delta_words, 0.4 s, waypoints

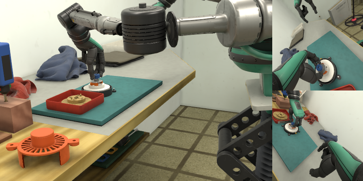R 47 160 1253, 0 100 -1, -100 0 9, 44, tips 15 6 125, 15 87 125, 7 43 74, -10 40 66, -22 39 60. L -140 253 1051, 0 100 -2, -33 -2 -94, 26, tips 15 -27 124, 24 -67 125, 6 -68 125, -11 -42 56, -22 -42 51. Base. Camera 339, 0 28 96, 100 2 0

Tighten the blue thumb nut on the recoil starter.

R right 0 open 1t500500500i500500500m500500500r500500500l500500500 L right 3 up 1 away 1 tipaway 1 ccw 47 open 6t500504500i500497500m500497500r500502506l501502507 B500500500
